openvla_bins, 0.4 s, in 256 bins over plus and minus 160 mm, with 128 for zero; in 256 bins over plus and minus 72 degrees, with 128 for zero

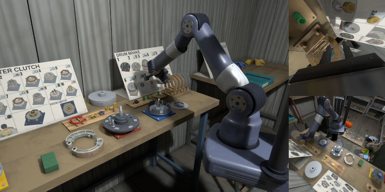R 134 -109 1344, 36 23 90, -56 -72 41, 35. Base. Camera 517, 1 -92 -39

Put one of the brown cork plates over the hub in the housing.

128 128 128 128 128 128 0 128 128 128
